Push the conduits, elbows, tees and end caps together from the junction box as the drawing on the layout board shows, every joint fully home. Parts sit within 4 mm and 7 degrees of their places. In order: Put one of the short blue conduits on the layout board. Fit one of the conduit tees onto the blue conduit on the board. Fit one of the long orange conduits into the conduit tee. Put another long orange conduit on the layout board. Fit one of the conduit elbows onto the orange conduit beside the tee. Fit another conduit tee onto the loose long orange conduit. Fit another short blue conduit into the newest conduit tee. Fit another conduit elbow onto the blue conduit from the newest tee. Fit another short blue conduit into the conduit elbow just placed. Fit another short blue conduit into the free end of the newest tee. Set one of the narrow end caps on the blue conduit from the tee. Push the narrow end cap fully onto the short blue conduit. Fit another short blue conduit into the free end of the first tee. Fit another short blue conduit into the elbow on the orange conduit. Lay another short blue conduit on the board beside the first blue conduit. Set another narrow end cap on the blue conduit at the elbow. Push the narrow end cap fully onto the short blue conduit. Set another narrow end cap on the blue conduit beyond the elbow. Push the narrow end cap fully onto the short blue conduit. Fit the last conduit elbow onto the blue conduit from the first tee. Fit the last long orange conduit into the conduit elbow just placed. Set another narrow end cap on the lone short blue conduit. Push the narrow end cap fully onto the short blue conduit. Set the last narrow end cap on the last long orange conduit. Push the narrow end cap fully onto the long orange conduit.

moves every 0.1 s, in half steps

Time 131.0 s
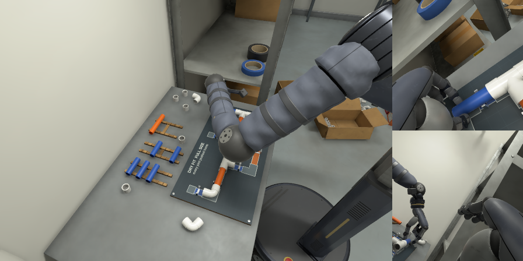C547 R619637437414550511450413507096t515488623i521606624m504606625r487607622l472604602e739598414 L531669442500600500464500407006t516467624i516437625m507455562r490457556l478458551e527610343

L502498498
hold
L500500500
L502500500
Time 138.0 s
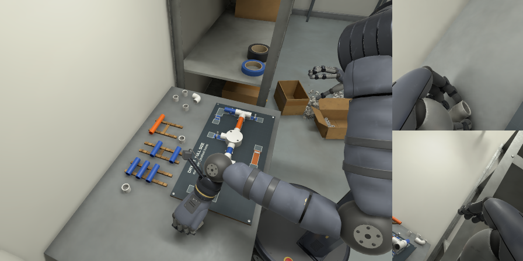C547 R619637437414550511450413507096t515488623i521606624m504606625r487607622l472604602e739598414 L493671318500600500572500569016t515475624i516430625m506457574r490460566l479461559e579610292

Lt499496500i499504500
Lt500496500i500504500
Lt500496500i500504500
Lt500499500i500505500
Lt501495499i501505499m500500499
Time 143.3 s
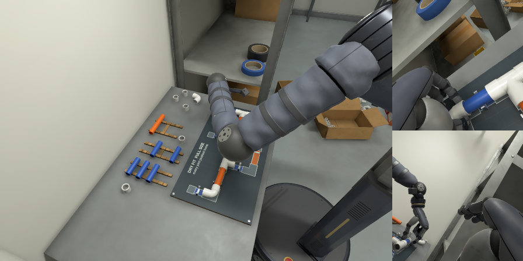C547 R619637437414550511450413507096t515488623i521606624m504606625r487607622l472604602e739598414 L531668442498600500464499407009t515470624i516435625m506455563r490457556l478458551e526609343

hold
L508500497
L516500493
L521500491
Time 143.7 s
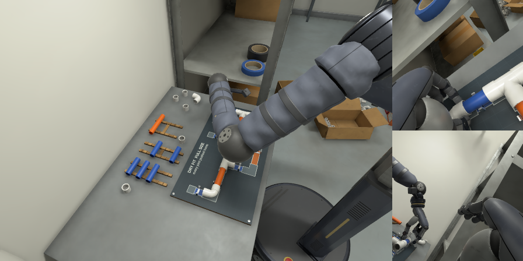C547 R619637437414550511450413507096t515488623i521606624m504606625r487607622l472604602e739598414 L533668442498600500464499407010t516470624i516435625m506455563r490457556l478458551e526610342

L518500493
L510500497
L506500498
hold
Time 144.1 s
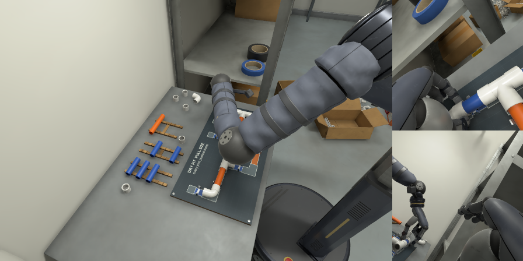C547 R619637437414550511450414507096t515488623i521606624m504606625r487607622l472604602e739598414 L534668441498600500464499407010t515470624i516435625m506455563r490457556l478458551e526610341

hold
Lt503487496i501512496
Lt501496499i500504499
Lt500501500i500499500
Lt501502500i501498500
Lt501503500i501497500
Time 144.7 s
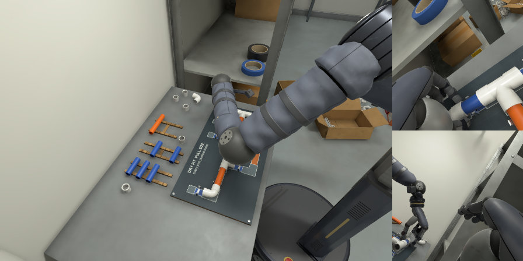C547 R619637437414550511450413507096t515488623i521606624m504606625r487607622l472604602e739598414 L535668441498600500464499407013t514472624i516433625m506455563r490457556l478458551e526610341

Lt501504500i501496500
Lt500507500i499495500m500501505r500502503l500501501
Lt500505500m500502507r500501503l501502505
Lm500502507r500502507l500501504
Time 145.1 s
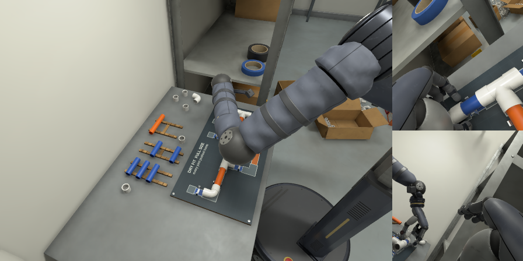C547 R619637437414550511450413507096t515488623i521606624m504606625r487607622l472604602e739598414 L535668441498600500464499407021t515478624i515428625m506456568r490458559l479460554e527610341

Lm500500506r500500504l500501503
L500500500m500500504r500500504l500500502
Lr500500502
Lm500500502r500500502l500500502
hold
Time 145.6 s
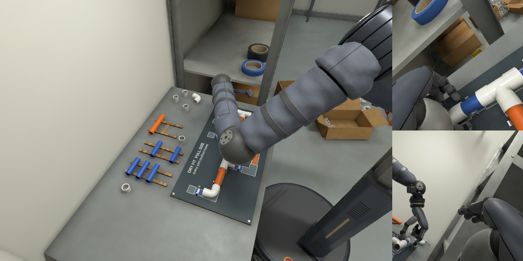C547 R619637437414550511450413507096t515488623i521606624m504606625r487607622l472604602e739598414 L535668441498600500464499407022t515479624i515427625m506457574r490459565l478460558e527610341

Lr500501501l500500502
L500498500r500501501l501500501
L500486500
L496470498500498500500t500496500i500504500l501501501
L483450487500490500500t500495500i500505500
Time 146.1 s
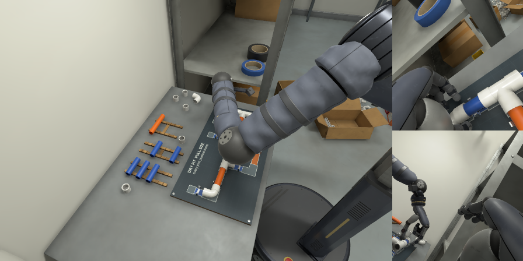C547 R619637437414550511450413507096t515488623i521606624m504606625r487607622l472604602e739598414 L535665441498600500465499407020t515478624i515428625m506457574r490460566l479461559e526609340

L464436472500480500500t500499500i500502500
L439446450500464500500t500495499i500505499m500500499l500500499e488472439
L420468435500452500500t500499500i500502500m500499500l500499500
L410486428500448500500t501495499i501506499m500500499l500500499
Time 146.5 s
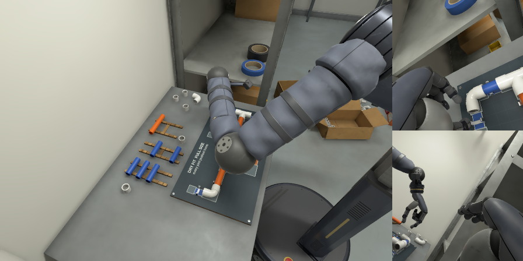C547 R619637437414550511450413507096t515488623i521606624m504606625r487607622l472604602e739598414 L523655431498600499488499401013t515473624i515433625m506457574r490460566l479461559e523603328

L407494426500446500500t501489497i501511497m500500497r500500497l500500498
L407500426500446498500t500501500i500499500m500500501r500500501l500500501
L408500428500446500500r500500501l500500501
L408500428500446500500
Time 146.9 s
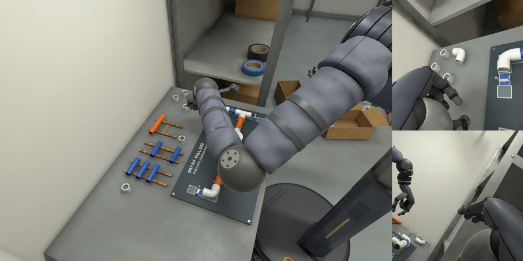C547 R619637437414550511450413507096t515488623i521606624m504606625r487607622l472604602e739598414 L503654415500600499528499404010t515471623i516435625m507456574r490460566l479461560e524596314

L409500426500446500500i499498501
L407500426500446500500
L409502426500446500500
L408502428500444500500
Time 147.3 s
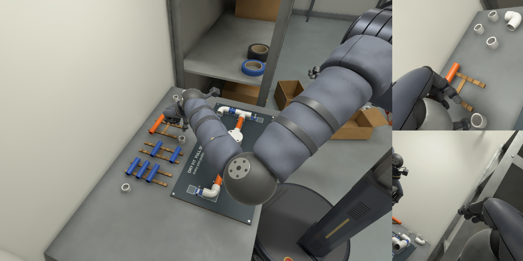C547 R619637437414550511450413507096t515488623i521606624m504606625r487607622l472604602e739598414 L483654399500600500563500423014t515474624i515433626m507456575r490460566l479461560e525591306

L408502428500444500500
L408506428500446500500
L414512432500450502500
L437518448498462502500
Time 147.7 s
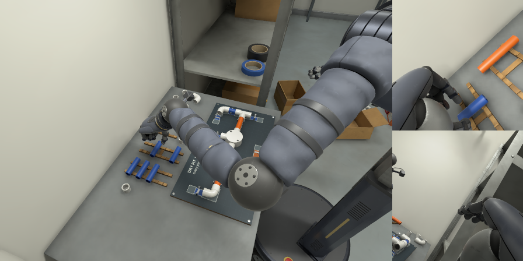C547 R619637437414550511450413507096t515488623i521606624m504606625r487607622l472604602e739598414 L464655384501600501589500454014t515474624i515433626m507456575r490460566l479461560e527592305

L460520467498476500500
L483514487
L494504498500496502500
hold
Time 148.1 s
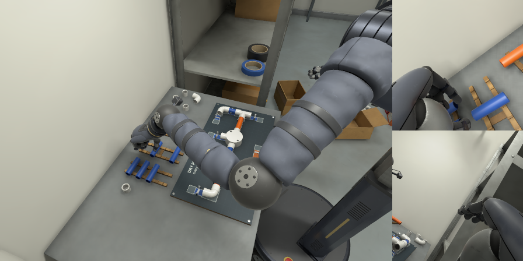C547 R619637437414550511450413507096t515488623i521606624m504606625r487607622l472604602e739598414 L458658379500600500593500464014t515474624i515433626m507456575r490460566l479461560e528594306

L502500500500500500500
hold
hold
L505522512
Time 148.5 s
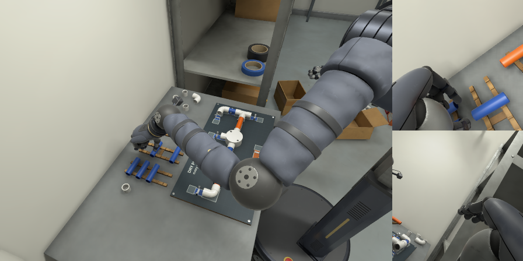C547 R619637437414550511450413507096t515488623i521606624m504606625r487607622l472604602e739598414 L459658380500600500593500464014t515474624i515433626m507456575r490460566l479461560e528594306

L509544521500502500500
L507548516
L502538506
L500526502
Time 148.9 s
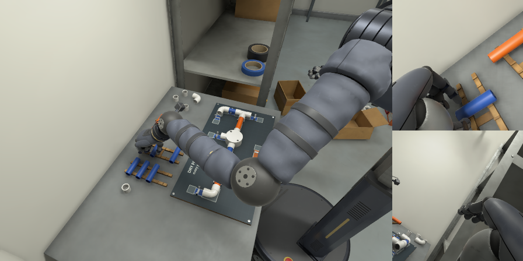C547 R619637437414550511450413507096t515488623i521606624m504606625r487607622l472604602e739598414 L460668382501600500593500463014t515474624i515433626m507456575r490460566l479461560e530600310

L502518498
L500508498
hold
hold
Lt500497501i500506500
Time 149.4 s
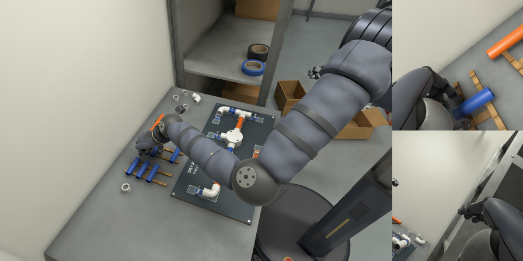C547 R619637437414550511450413507096t515488623i521606624m504606625r487607622l472604602e739598414 L460669382500600500593500463014t515474624i515433626m507456575r490460566l479461560e531601311

Lt500496501
Lt500496500i501507499
Lt500494500i500503500
Lt500499500
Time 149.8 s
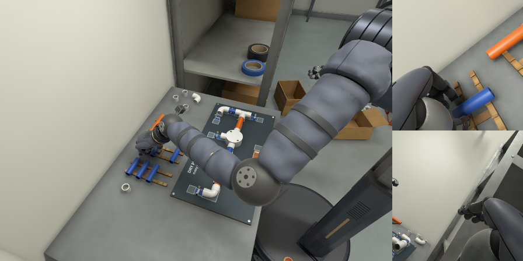C547 R619637437414550511450413507096t515488623i521606624m504606625r487607622l472604602e739598414 L460669382500600500593500463008t515470625i515437626m507456575r490460566l479461560e531601311

Lt500493498i501508498m500500499r500500499l500500499
Lt501487496i502515495m500500497r500500497l500500497
Lt502483494i504519493l501500497
Li503518493m500500497r500500497
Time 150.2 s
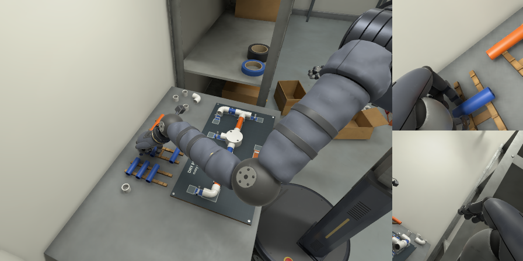C547 R619637437414550511450413507096t515488623i521606624m504606625r487607622l472604602e739598414 L460669382500600500593500463006t515468624i516439626m507456572r491460563l479461557e531601311

Lt502482494i503519493m500500497r500500497l501499498
Lm500500497l501500498
Lm500500497r500500497l500500498
Lm500500497l500500498
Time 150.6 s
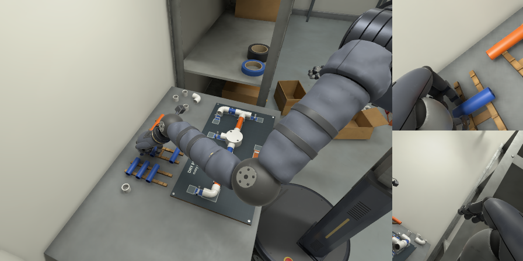C547 R619637437414550511450413507096t515488623i521606624m504606625r487607622l472604602e739598414 L460669382500600500593500463006t515469624i516440626m507456568r491460560l479461554e531601311

L500498500m500500497r499500497l500500498
L500488500
L502472502m500500497r500499498l500499498
L512450507
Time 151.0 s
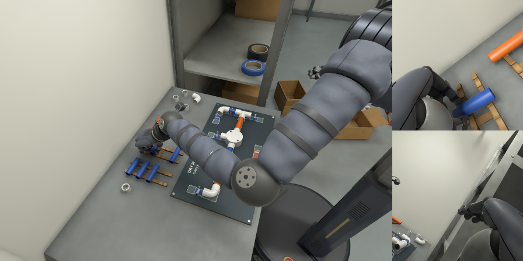C547 R619637437414550511450413507096t515488623i521606624m504606625r487607622l472604602e739598414 L460665383500600500593500463006t515469624i516440626m507456565r490460557l479460552e530600310

L525436516
L550442533m500499498r499498499l500499499
L575460547
L587478556
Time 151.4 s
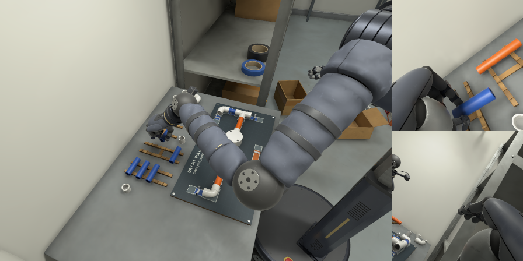C547 R619637437414550511450413507096t515488623i521606624m504606625r487607622l472604602e739598414 L472655390500600500593500463006t515469624i516440626m507455563r490458556l478459551e530599308

L591492558
L591498558
L591500558
L593500558
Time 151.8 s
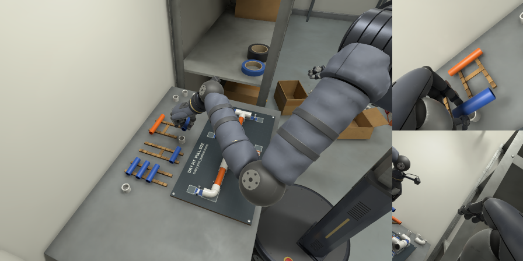C547 R619637437414550511450413507096t515488623i521606624m504606625r487607622l472604602e739598414 L492654403500600500593500463006t515469624i516440626m507455562r490458556l478459551e535607314

L593500558502500498500
L591504558e527542546
L589512558e529540550
L583528553e535540548
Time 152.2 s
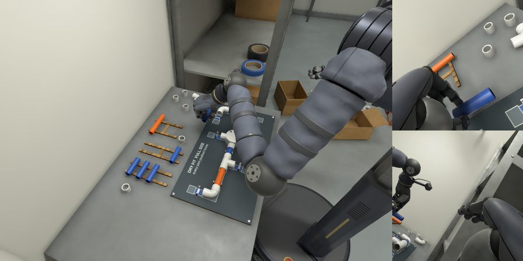C547 R619637437414550511450413507096t515488623i521606624m504606625r487607622l472604602e739598414 L511656415501600501593500463006t515469624i516440626m507455562r490458556l478459551e541617324

L573542547e540536541
L544544527e531524524
L515538509e516510505
L500524498
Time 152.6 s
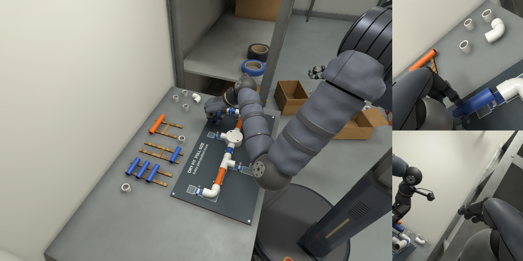C547 R619637437414550511450413507096t515488623i521606624m504606625r487607622l472604602e739598414 L519664420501600501593500463006t515469624i516440626m507455562r490458556l478459551e548622329

hold
hold
hold
L504510504500498500500
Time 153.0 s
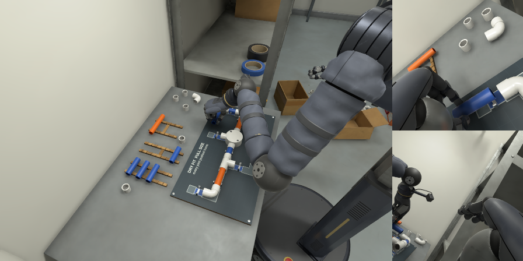C547 R619637437414550511450413507096t515488623i521606624m504606625r487607622l472604602e739598414 L519665420501600501593500463006t515469624i516440626m507455562r490458556l478459551e548622329

L505520508498498502500
L503520508
L500512506498500502500
L502506506
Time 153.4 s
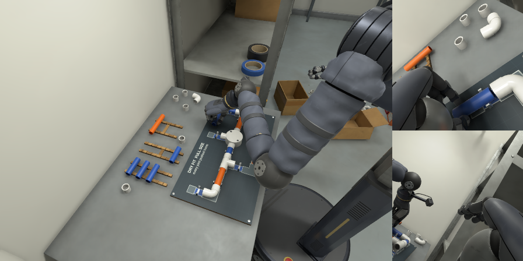C547 R619637437414550511450413507096t515488623i521606624m504606625r487607622l472604602e739598414 L520668422500600500593500464006t515469624i516440626m507455562r490458556l478459551e549623331

L504500506
L505500508
L505500512502500498500
hold
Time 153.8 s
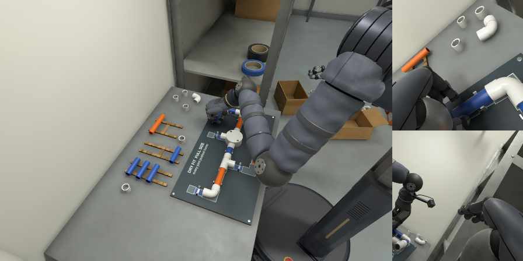C547 R619637437414550511450413507096t515488623i521606624m504606625r487607622l472604602e739598414 L521668424500600500593500464006t515469624i516440626m507455562r490458556l478459551e550624333

hold
hold
L503500508
L507500514
L509500519502500500500
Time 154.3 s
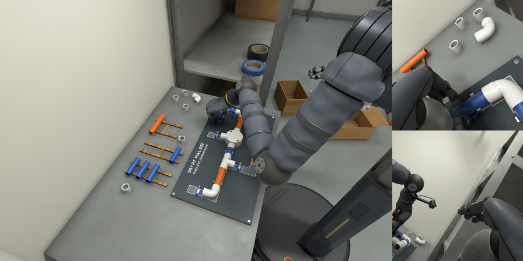C547 R619637437414550511450413507096t515488623i521606624m504606625r487607622l472604602e739598414 L521668425500600501593500464006t515469624i516440626m507455562r490458556l478459551e550625335

L507500518
L505500512
hold
hold
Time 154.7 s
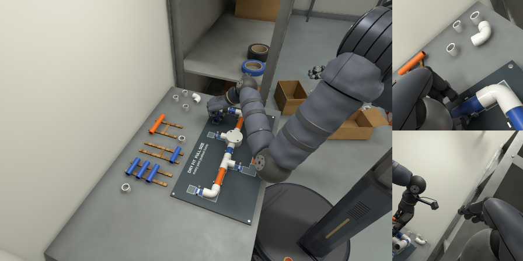C547 R619637436414550511450413507096t515488623i521606624m504606625r487607622l472604602e739598414 L522668427500600501593500464006t514469624i515439626m507455562r490458556l478459551e551625337

hold
Lt503486496i502514495
Lt501495499i501505499
Lt500501500i500499500
Lt500502500i500498500
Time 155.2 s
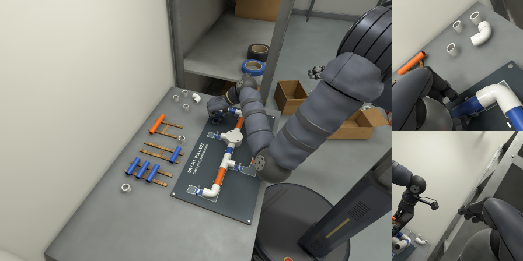C547 R619637436414550511450413507096t515488623i521606624m504606625r487607622l472604602e739598414 L522668428500600501593500464008t514469624i515438626m507455562r490458556l478459551e551625337

Lt501503500i500497500
Lt501504500i500497500
Lt501504500i500495500m500501505r500500503l500500503
Lt500502500m500501504r500501504l500501503
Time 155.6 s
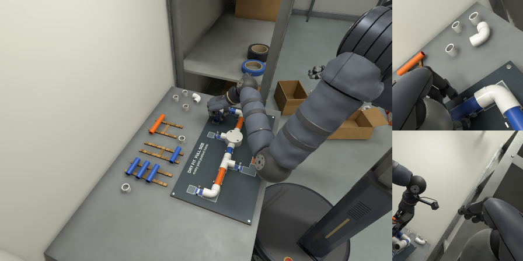C547 R619637437414550511450413507096t515488623i521606624m504606625r487607622l472604602e739598414 L522668428500600501593500464014t515474624i515434626m507455564r490458557l478459551e551625337

Li500498499m499501508r500500505l501502506
Lm499501507r500500504l500501504
Lm500500502r500500503l500500503
Lm500500502r500500502l500500502
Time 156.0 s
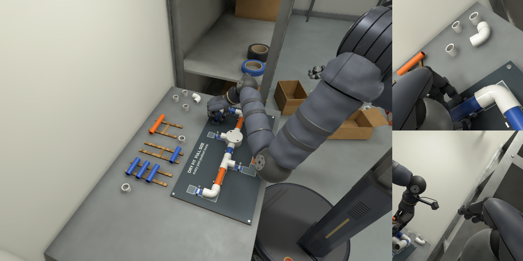C547 R619637437414550511450413507096t515488623i521606624m504606625r487607622l472604602e739598414 L522668428500600501593500464015t515474624i515431625m506457571r490458563l478460557e551625337

Lm500500502r500500502
Ll501500501
Lm500499502r500501501l501500501
L500496500r500501502
L500486500r500501501
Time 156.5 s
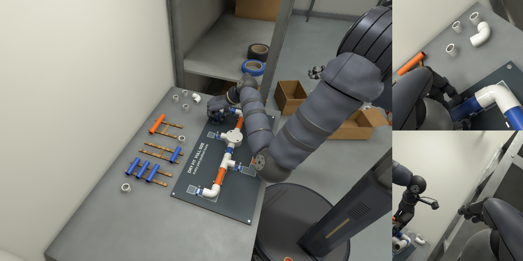C547 R619637437414550511450413507096t515488623i521606624m504606625r487607622l472604602e739598414 L522668428500600501593500464016t515474624i515431625m506456574r490459565l479460559e551625337

L496472498t500499500i499501500r500501501
L485450487t501495499i500503500
L470436474t501499500i500501500e467480480
L447446453t501495499i501504499r500500499e459470459
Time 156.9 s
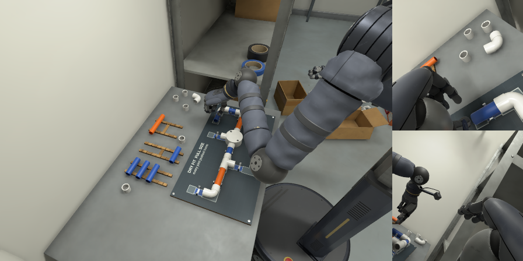C547 R619637437414550511450413507096t515488623i521606624m504606625r487607622l472604602e739598414 L518657424500600502593500464012t515472624i515433625m506456574r490460566l479460559e547623335

L428466435t500502500i499500500r500499500e460464441
L420484429i499499501r500500501e466460432
L418494427r500500501e470456432
L416500427e474452434
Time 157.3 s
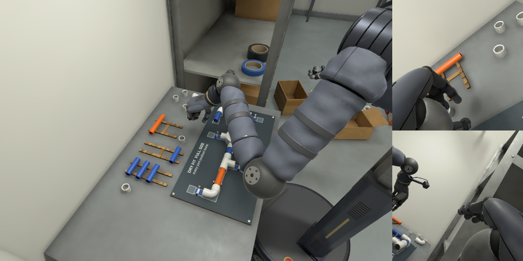C547 R619637437414550511450413507096t515488623i521606624m504606625r487607622l472604602e739598414 L501654409501600501593500464014t515473624i515432626m506456574r490460566l479460559e540615321

L416500427e476450438
L418498427e480448443
L418500427498500502500e481448449
L416500427
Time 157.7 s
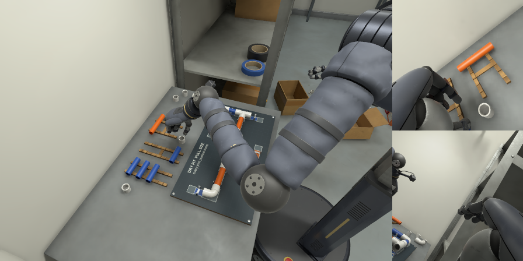C547 R619637437414550511450413507096t515488623i521606624m504606625r487607622l472604602e739598414 L483654393500600501593500464014t515474624i515432626m506456574r490460567l479460559e535604309

L416500427
L418500427
L418502427
L418506429
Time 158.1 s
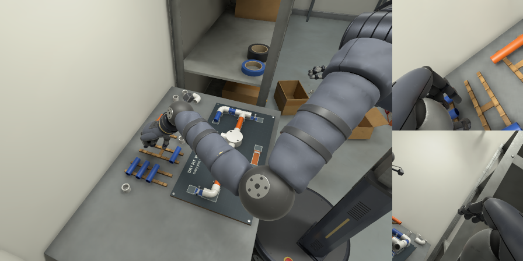C547 R619637437414550511450413507096t515488623i521606624m504606625r487607622l472604602e739598414 L465654377500600501593500464014t515474624i515432626m506456574r490460567l479460559e532594301

L422510433
L441516448
L462520466
L483514483
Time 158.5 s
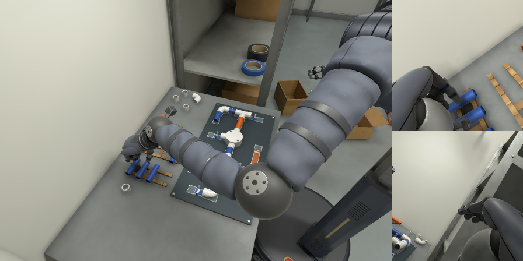C547 R619637437414550511450413507096t515488623i521606624m504606625r487607622l472604602e739598414 L454658367500600501593500464014t515474624i515432626m506456574r490460567l479460559e530589300

hold
hold
hold
hold
L503522510
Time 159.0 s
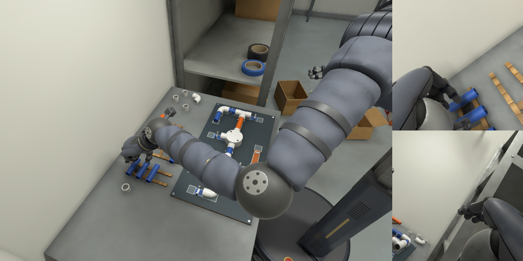C547 R619637437414550511450413507096t515488623i521606624m504606625r487607622l472604602e739598414 L454658367500600500593500464014t515474624i515432626m506456574r490460567l479460559e530590300

L507544518498502500500
L507548514
L502538506
L500528500
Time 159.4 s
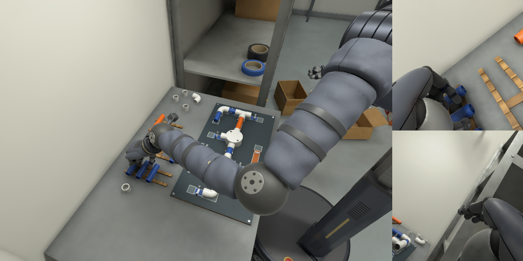C547 R619637437414550511450413507096t515488623i521606624m504606625r487607622l472604602e739598414 L455667369500600500593500463014t515474624i515432626m506456574r490460567l479460559e531596304

L500518498
hold
hold
hold
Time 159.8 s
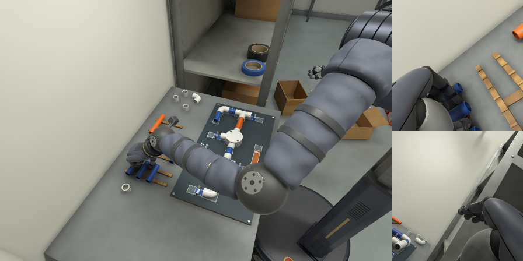C547 R619637437414550511450413507096t515488623i521606624m504606625r487607622l472604602e739598414 L455669369500600500593500463014t515473624i515432626m506456574r490460567l479460559e531597305

Lt500496501i501507500
L500500500
Lt500495500i501507499
Lt500494499i500502499
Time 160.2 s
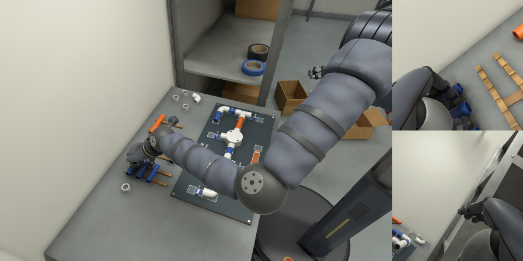C547 R619637437414550511450413507096t515488623i521606624m504606625r487607622l472604602e739598414 L455669369500600500593500463008t515470625i516438626m506456574r490460567l479460559e531597305

Lt500496499i500505499r500500499
Lt501490497i502512497m500500498r500500498l500500499
Lt501485495i503518494m500500497r500500497l500500497
Lt501483494i503519493m500500497r500500497
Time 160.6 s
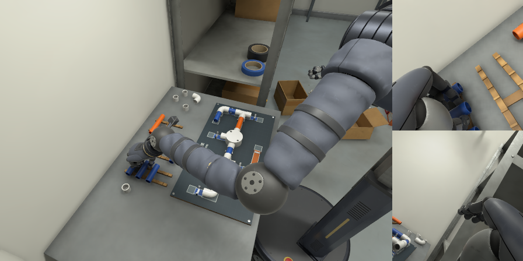C547 R619637437414550511450413507096t515488623i521606624m504606625r487607622l472604602e739598414 L455669369500600500593500463006t515468624i516439626m506456572r490460564l478460557e531597305

Li503519493m500500497r500500497l501499498
Lm500500497r500500497l501499498
Lt502483495m500500497r500500497l501499498
Lm500500497r500500497l500500498
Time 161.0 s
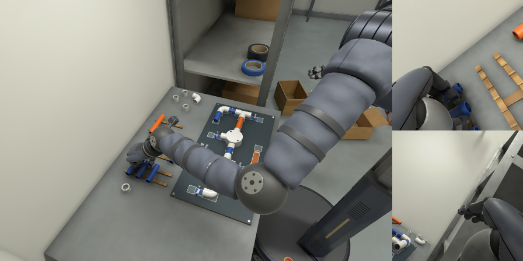C547 R619637437414550511450413507096t515488623i521606624m504606625r487607622l472604602e739598414 L455669369500600500593500463006t515468624i516439626m506456568r490460560l479459554e531597305

hold
L500492500m500500497r500499497l500500498
L500480500
L506460502500502500500m500500497l500499498
